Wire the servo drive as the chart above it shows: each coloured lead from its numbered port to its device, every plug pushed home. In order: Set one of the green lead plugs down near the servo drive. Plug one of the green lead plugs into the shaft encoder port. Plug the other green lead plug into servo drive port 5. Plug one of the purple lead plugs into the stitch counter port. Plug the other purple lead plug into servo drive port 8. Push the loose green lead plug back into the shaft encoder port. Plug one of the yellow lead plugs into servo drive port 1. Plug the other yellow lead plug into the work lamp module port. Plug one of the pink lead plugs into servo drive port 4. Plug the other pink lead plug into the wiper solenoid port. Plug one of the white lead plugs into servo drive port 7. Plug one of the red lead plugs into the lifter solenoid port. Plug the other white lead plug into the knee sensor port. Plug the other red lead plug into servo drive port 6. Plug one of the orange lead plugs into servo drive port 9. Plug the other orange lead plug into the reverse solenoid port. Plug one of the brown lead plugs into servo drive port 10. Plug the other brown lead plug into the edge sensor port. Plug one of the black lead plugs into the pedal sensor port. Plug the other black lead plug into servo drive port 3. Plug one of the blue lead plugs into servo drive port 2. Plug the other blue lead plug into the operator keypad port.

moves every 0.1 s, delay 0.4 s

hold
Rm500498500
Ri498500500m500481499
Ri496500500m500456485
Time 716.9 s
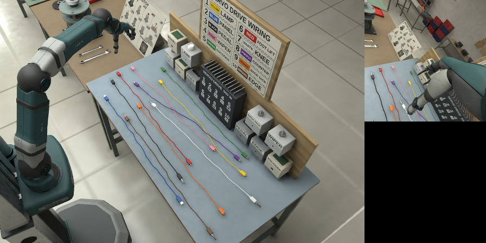C553 R433737536499600500549500587096t515488623i521606624m504606625e380686431

Ri495500500m501445462
Rm502460457
Ri498500500m502483470
hold
Rm500499494
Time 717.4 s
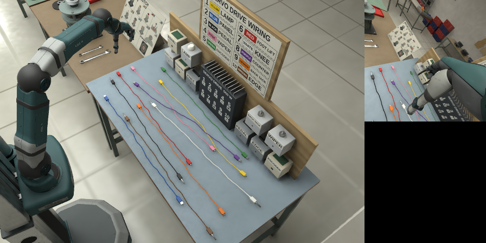C553 R433737536499600500549500587080t515488623i517606624m504560609e380686431

Rm500500495
R500498500
R500493500e500493500
R500486500e500485500
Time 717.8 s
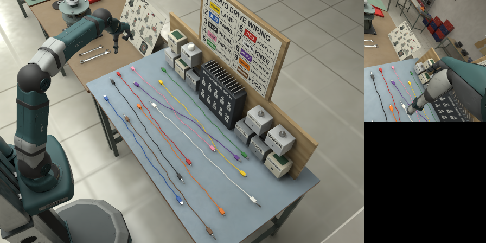C553 R433737536499600500549500587072t515488623i516605624m506543578e380686431

R500480499e500480500
R500476499e500480500
R500474500e500480500
R500477500e500480500
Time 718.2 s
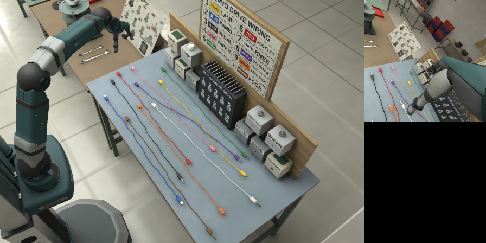C553 R433733536499600500549500587072t515488623i516605624m506544574e380683431

R500480500e500480500
R500482500e500480500
R500481500e500480500
R500480500e500480500
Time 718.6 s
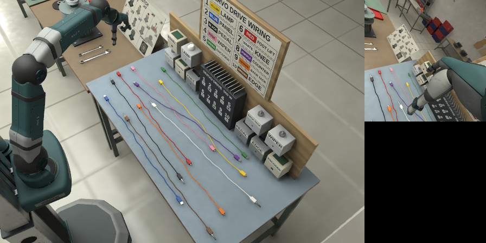C553 R433724536499600500549500587072t515488623i516605624m506544574e380674431

R500480500e500480500
R500480499e500480500
R500480499e500480500
R500480500e500480500
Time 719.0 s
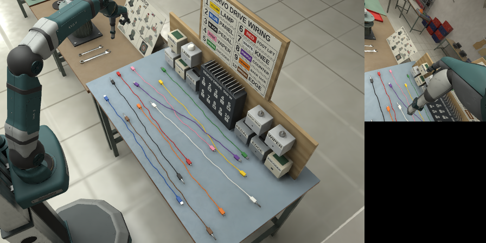C553 R433715536499600500549500587072t515488623i516605624m506544574e380666431

R500480500e500480500
R500483500e500480500
R500489500e500482500
hold
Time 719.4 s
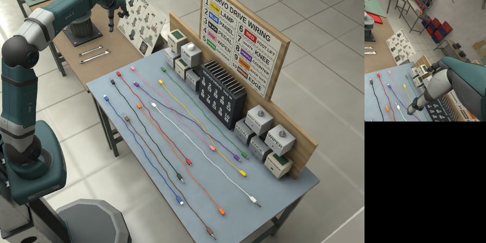C553 R433705536499600500549500587072t515488623i516605624m506544574e380657431

hold
hold
hold
hold
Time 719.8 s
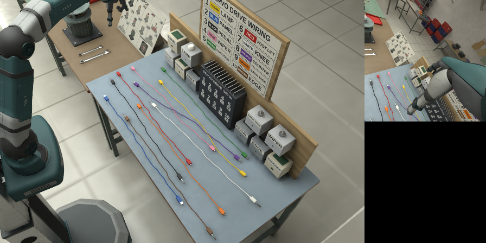C553 R433701536499600500549500587072t515488623i516605624m506544574e380650431

B503500500
B512500500
B525500500
B537500499
B547500499
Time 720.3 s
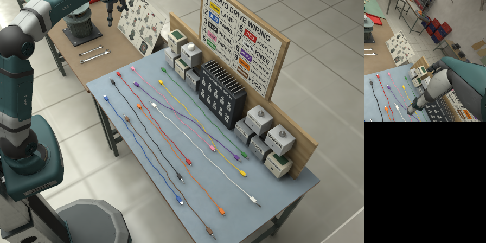C553 R433702536499600500549500587072t515488623i516605624m506544574e380650431

B554500499
B560500499
R501500500 B564500499
B565500499
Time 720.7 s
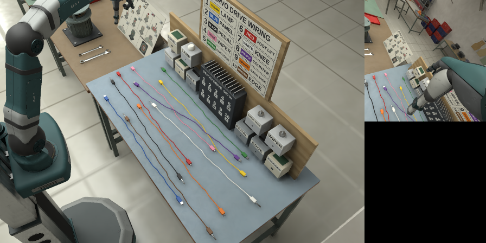C553 R447701542499600500549500587072t515488623i516605624m506544574e394650438

B563500499
B558500500
B552500500
B543500499
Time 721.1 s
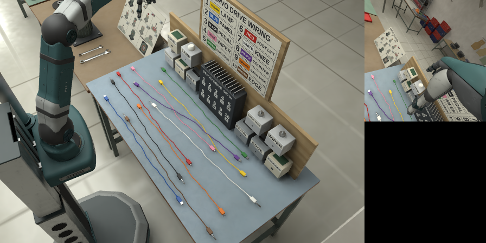C553 R472702554499600500549500587072t515488623i516605624m506544574e418650449

B532500499
B520500500
B509500500
B503500497
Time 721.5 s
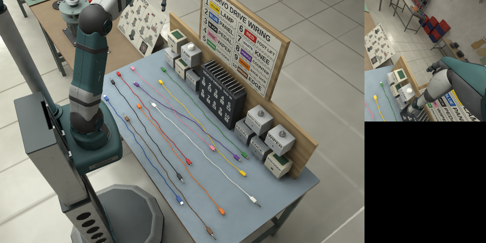C553 R493702564499600500549500587072t515488623i516605624m506544574e439650459

B501500495
B501500496
B501500497
B501500497
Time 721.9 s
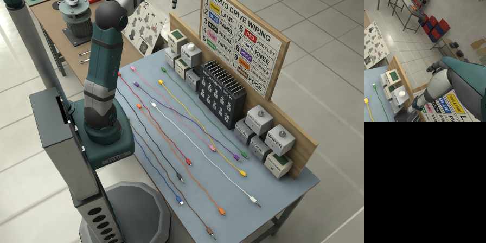C553 R498701566499600500550500587072t515488623i516605624m506544574e444650462

B501500496
B502500495
B503500494
B503500493
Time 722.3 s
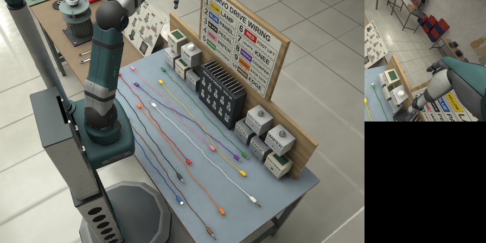C553 R500702565499600500550500586072t515488623i516605624m506544574e445650461

B503500492
B503500492
B503500492
B503500492
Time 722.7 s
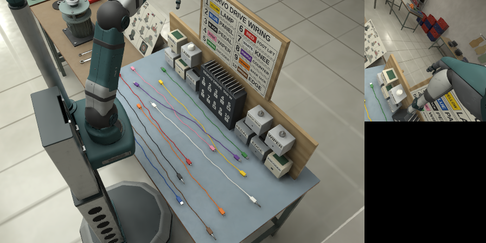C553 R503701564499600500552500586072t515488623i516605624m506544574e446650461

B503500493
B503500495
B502500497
B501500498
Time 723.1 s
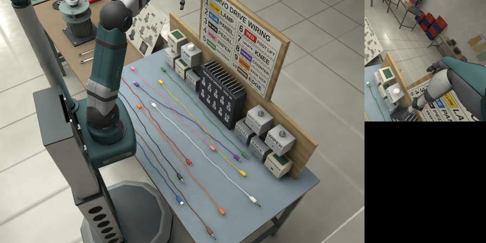C553 R507701563499600500554500584072t515488623i516605624m506544574e448650461

hold
hold
hold
hold
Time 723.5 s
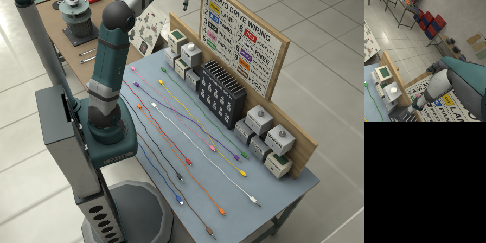C553 R510702562499600500555500583072t515488623i516605624m506544574e450650461

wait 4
Ri499501499
hold
Ri500501500
hold
hold
hold
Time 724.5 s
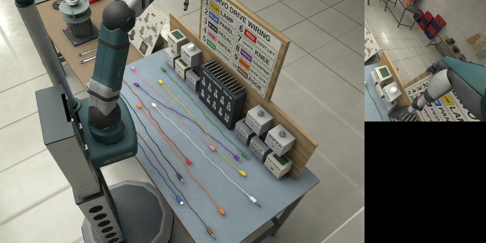C553 R510701562499600500555500583072t515488623i515605624m506544574e450650461

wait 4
R495504491500498499500t500509501i500486502
R488509480500497497500t500512502i500484502
R480513466500495495500t500514501i500486501
R475517456499493493500t500512500i500490500
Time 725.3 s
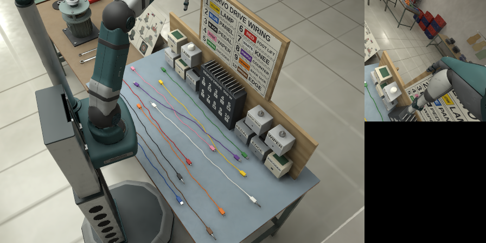C553 R510701562499600500555500583072t515488623i515605624m506544574e450650461

R474522449499492492500t500510500i500490500
R476527446499492492500t500511500i500490500
R483534445498493491500t500511500i500489500
R492539446497495491500t500509500i500488500
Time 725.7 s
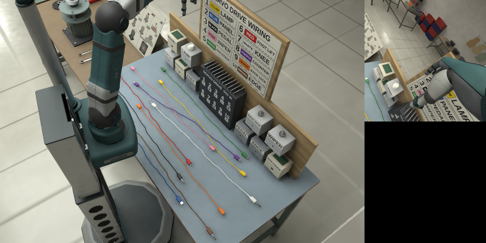C553 R504706551505600501550497587050t515502625i515589626m506544574e441644447

R503543450497498491500t500509500i500494500
R513546453497500491500t500509500i500494500
R521548457497501491500t500501499i500494499
R526549460496503491500t501510497i502485496m500500498
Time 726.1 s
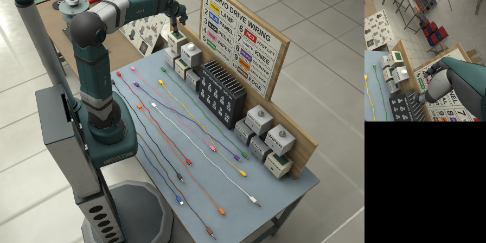C553 R496719528519598501539492592030t515515625i515575626m506544574e429641429

R530549461496503491500t500504499i500496499m500500499
R532549462496504491500t501511498i501492498m500500498
R533549462495504491500t499499502i498507502m500500501
R534548462495504491500t500501500i500501500m500500501
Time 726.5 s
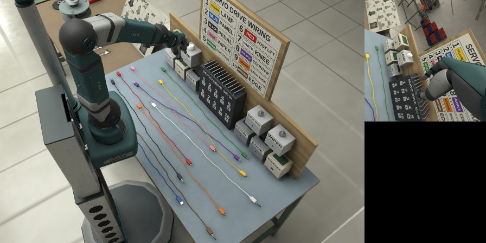C553 R503741507534594497538490592015t515523624i516563625m506544574e429641429

R534547461494505491500t499496501i499507501
R534547460494505491500
R534548460493504490500i499504501
R534548461492503490500
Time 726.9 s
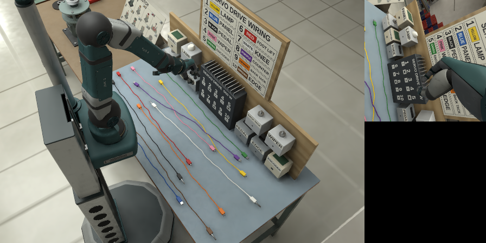C553 R517762491545589489542490590010t515528624i516563625m506544574e444643440

R535548462491503490500
R536548463491503490500
R538548466490502490500
R540548470490501491500
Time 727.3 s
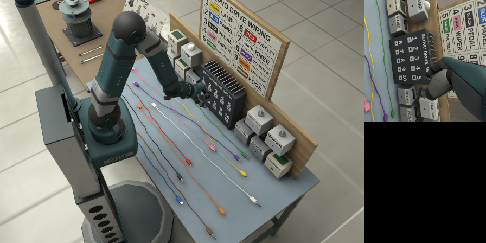C553 R531782474556580477546493589014t515526624i515567625m506544574e470654449

R542546477491501492500
R543543484492500494500
R541538492493499495500
R538532499495499496500
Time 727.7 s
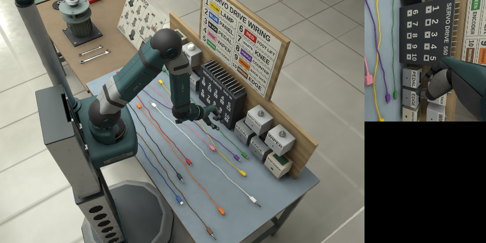C553 R544799461564569467547498588014t515526624i515567625m506544574e494675449

R530525503497499498500
R521517504498499499500
R511508503
R504503502
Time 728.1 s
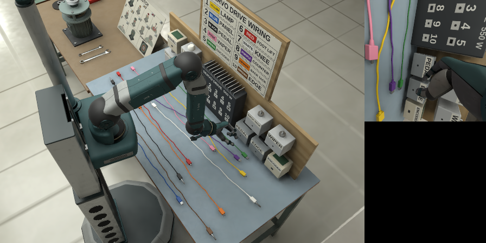C553 R564817455570559460547504588014t515526624i515567625m506544574e506694448

hold
hold
hold
hold
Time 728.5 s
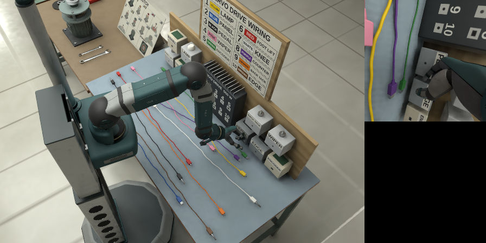C553 R570822456571557459546506588014t515526624i515567625m506544574e508700448

hold
R501503498
R502507495500501500500
R503511493500502500500
R504514492
R504517493500502500500
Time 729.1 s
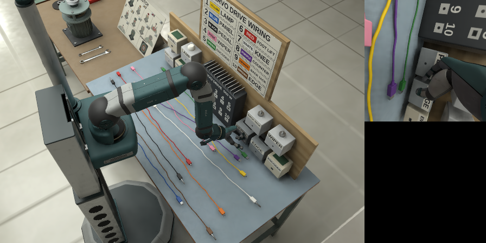C553 R570823456571557459546506588014t515526624i515567625m506544574e508700448

R503517494
R502515495500501500500
R501512497
R500506499
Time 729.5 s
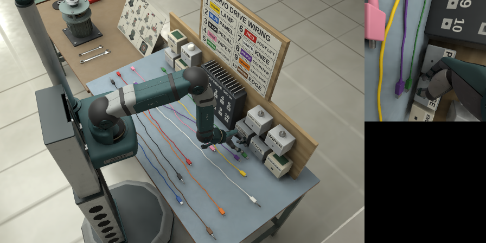C553 R572830453570557457549505587014t515526624i515567625m506544574e510706446

hold
R500500500
hold
hold
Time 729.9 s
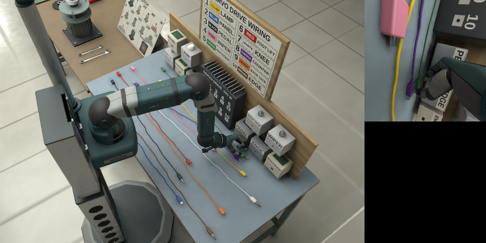C553 R572834452570557457549505587014t515526624i515567625m506544574e511711446

R500501500
R500503500
R500503500
R500503500
R500503500
R500503500
